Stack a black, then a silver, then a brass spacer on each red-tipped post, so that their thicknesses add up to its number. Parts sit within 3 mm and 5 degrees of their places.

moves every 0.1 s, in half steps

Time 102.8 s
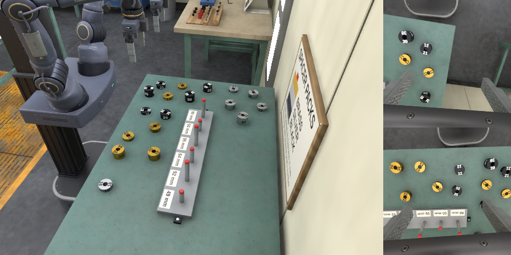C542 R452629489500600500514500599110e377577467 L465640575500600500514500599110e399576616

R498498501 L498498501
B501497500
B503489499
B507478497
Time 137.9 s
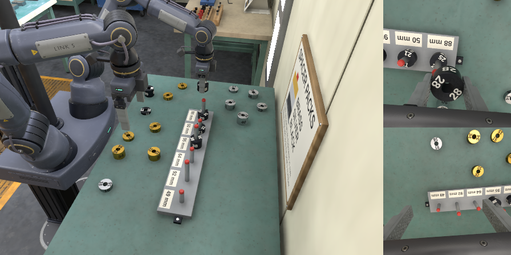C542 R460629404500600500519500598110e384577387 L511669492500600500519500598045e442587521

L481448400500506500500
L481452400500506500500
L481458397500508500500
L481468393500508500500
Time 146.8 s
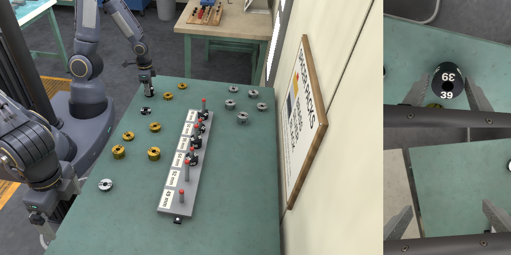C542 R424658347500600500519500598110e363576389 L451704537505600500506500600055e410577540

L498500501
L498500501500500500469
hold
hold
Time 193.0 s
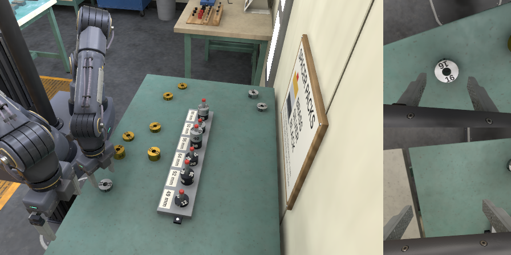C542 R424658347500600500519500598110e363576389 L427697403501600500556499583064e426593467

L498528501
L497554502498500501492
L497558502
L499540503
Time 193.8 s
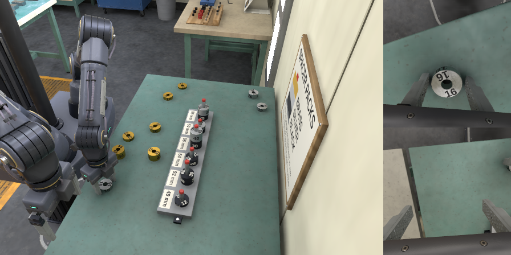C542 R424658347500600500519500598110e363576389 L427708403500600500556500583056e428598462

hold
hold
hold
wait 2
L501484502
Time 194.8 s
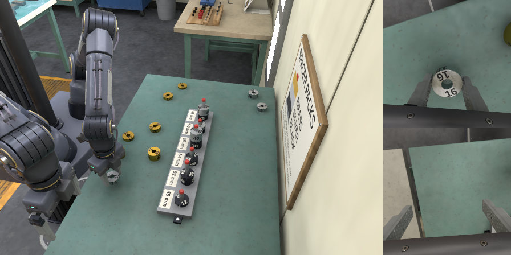C542 R424658347500600500519500598110e363576389 L434700405500600500555500584045e430595468

L590458531500490500500
L595462532500488500500
L600462536500488500500e539500542
L600464536499488498500e537502539
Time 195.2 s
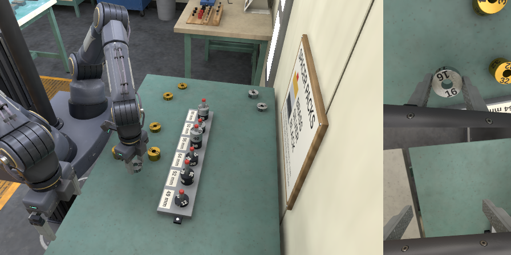C542 R424658347500600500519500598110e363576389 L456692412499600500547500588045e437594477

L599464534499488498500
L599464534500488500500
L599464534500488500500
L599464534500488500500
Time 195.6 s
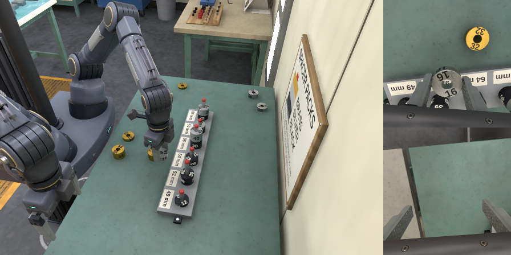C542 R424658347500600500519500598110e363576389 L474686418499600500541500591045e444595483

L596468534501488497500
L597472535501488497500
L592480534500490500500
L570494524500494500500
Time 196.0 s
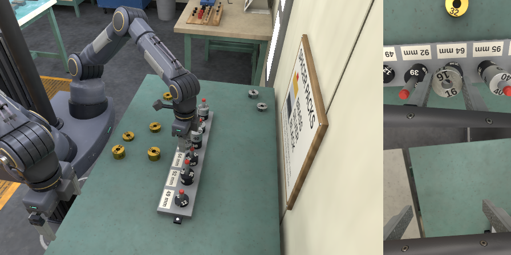C542 R424658347500600500519500598110e363576390 L496680425499600500532500595045e450599485

L544506516
L519508509499498498500
hold
hold
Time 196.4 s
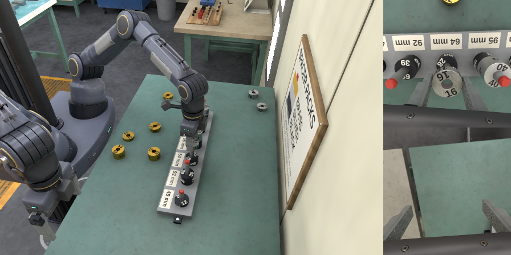C542 R424658347500600500519500598110e363576390 L500682427500600500531500595045e452602486

hold
L498506501
L498516501
L498522501
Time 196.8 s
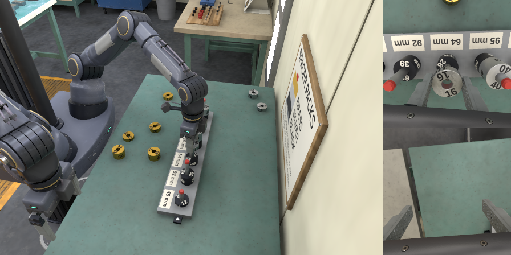C542 R424658347500600500519500598110e363576390 L500684426500600500531500595045e453603485

L498520504
L498524504
L498530501500500500500
L498538501
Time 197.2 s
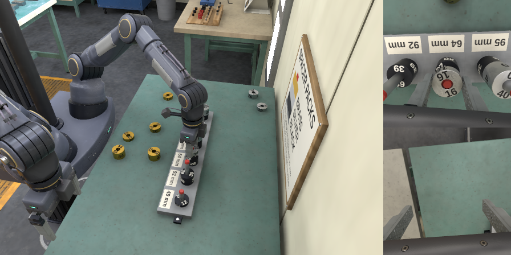C542 R424658347500600500519500598110e363576390 L500690427500600500531500595045e454604484

L499538503
L499530503
L498516501500500500519
L498506501
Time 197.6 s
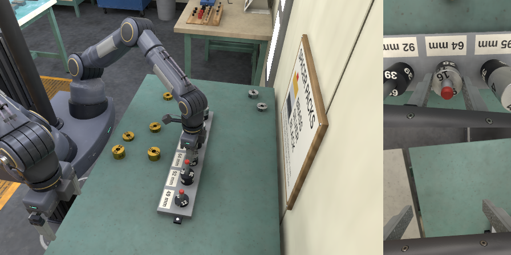C542 R424658347500600500519500598110e363576389 L500696427500600500531500595045e455607483

hold
hold
hold
hold
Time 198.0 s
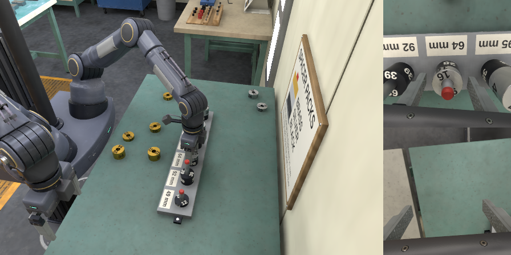C542 R424658347500600500519500598110e363576389 L500696426500600500531500595064e455607483

hold
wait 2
L499478503
L499454503
L501426506499500498500
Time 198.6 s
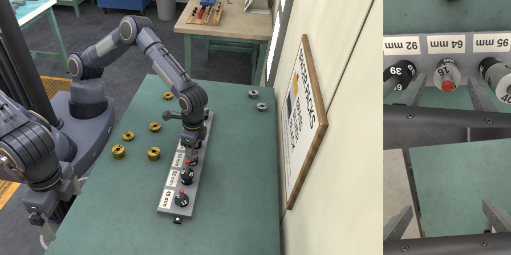C542 R424658347500600500519500598110e363576389 L500690427500600500531500595064e454606484

L507408512
L522400526500498496500
L535414540499496494500
L553436559499496491500
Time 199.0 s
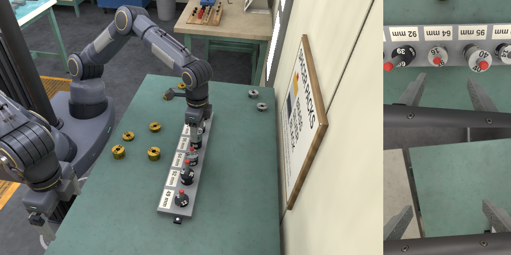C542 R424658347500600500519500598110e363576389 L506671432503600499530500595064e451600488

L566470573498494489500
L574500579497492488500
L578520582497492483500
L572534576497492483500e520510542
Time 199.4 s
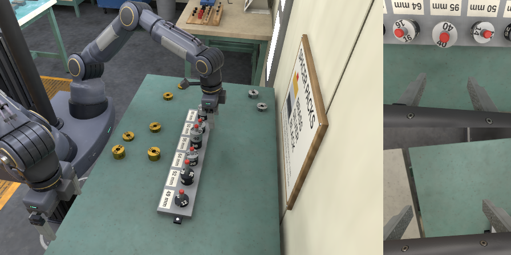C542 R424658347500600500519500598110e363576389 L520671446511599498525499597064e453599496

L572538578497492483500
L572538578497492483500
L573538577497492483500
L574536579496492481500
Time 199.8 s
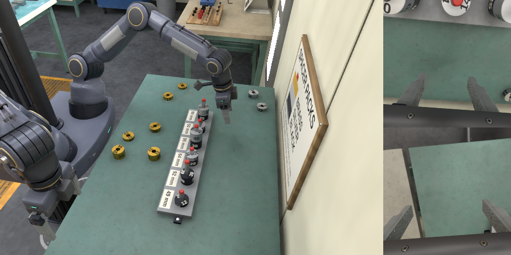C542 R424658347500600500519500598110e363576390 L537681464524597497519498598064e458602504

L574532579498490480500
L575530581498490480500
L575528581496492481500
L576526583496492481500
